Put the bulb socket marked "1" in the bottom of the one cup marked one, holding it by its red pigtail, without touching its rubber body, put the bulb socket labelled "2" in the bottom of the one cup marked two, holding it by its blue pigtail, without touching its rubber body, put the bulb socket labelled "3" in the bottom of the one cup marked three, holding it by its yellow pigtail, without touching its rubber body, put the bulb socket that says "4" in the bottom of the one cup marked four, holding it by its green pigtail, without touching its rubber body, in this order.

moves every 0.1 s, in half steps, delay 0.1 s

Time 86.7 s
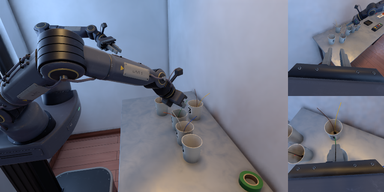C527 R539600413554575538558500419000e457519344 L462554504571547448441500419022e343519539

hold
hold
hold
R500498498500500500522
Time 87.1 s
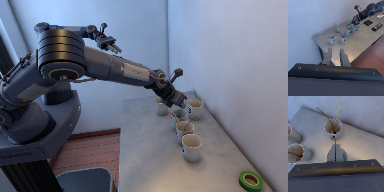C527 R539601413554575538558500419000e457519344 L462554504571547448441500419022e343519539

hold
R498498498
hold
hold
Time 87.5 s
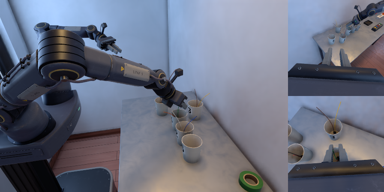C527 R539601413553576538558500419021e457519344 L463554504571547448441500419022e343519539

hold
hold
hold
R494488497e497502488
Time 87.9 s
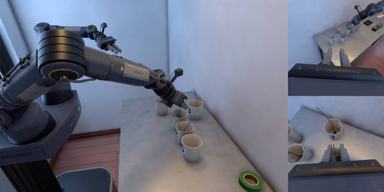C527 R539600413553576538558500419022e457519344 L462554504571547448441500419022e343519539

R489474493e491494483
R483454485e478476480
R472438480
R460428475
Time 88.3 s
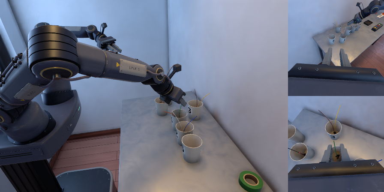C527 R536594411554575538558500418022e455516341 L463554504571547448441500419022e343518539

R449428470
R441432463
R434436459
R437444461
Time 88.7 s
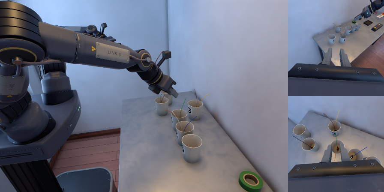C527 R525579405554575538558500418022e443505334 L462554504571547448441500419022e343519539

R443452467
R456466476e455484472
R471478484e474500474
R487488489
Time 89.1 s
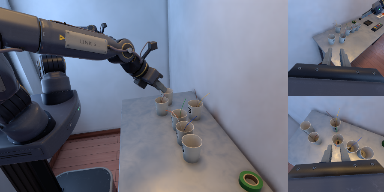C527 R515570398554575538558500418022e430498327 L462554504571547448441500419022e343518540

hold
hold
hold
hold
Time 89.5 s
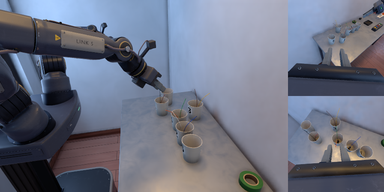C527 R514569398553575538558500419022e428498325 L463554504571547448441500419022e343518540

hold
hold
hold
hold
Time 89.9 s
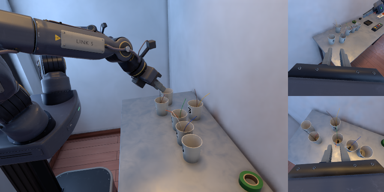C527 R514569398553575538558500419022e428498325 L462554504571547448441500419022e343518539

hold
hold
hold
hold
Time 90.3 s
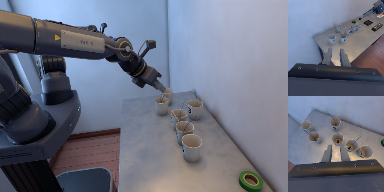C527 R514569398553575538558500419022e428498325 L462554504571547448441500419022e343518539

done
